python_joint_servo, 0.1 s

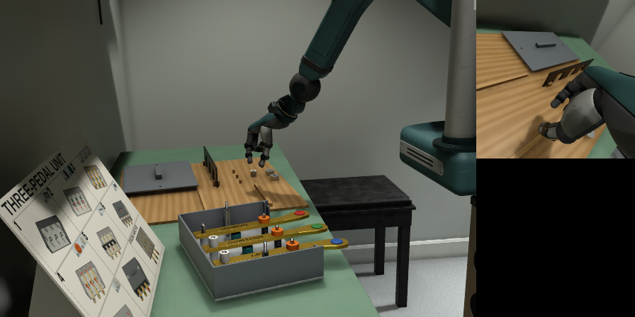R joints -50 38 111 -9 24, 416 461 884, -13 23 -96, 86 51 0, 17, tips 15 24 124, 15 69 126, 7 43 74. Torso joints 640. Base. Camera -911 671 1261, 96 -12 -27, -13 -99 -4
arm.servo_j([-0.865, 0.666, 1.944, -0.164, 0.424])
arm.gripper.move(0.017)
arm.move_thumb(0.015, 0.024, 0.124)
arm.move_index(0.015, 0.069, 0.126)
arm.move_middle(0.007, 0.043, 0.074)
torso.move(0.640)
base.move(0.000, 0.000, 0.000)

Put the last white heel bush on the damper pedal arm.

arm.servo_j([-0.774, 0.712, 1.849, -0.109, 0.394])
arm.move_index(0.015, 0.070, 0.126)
arm.move_middle(0.007, 0.043, 0.073)
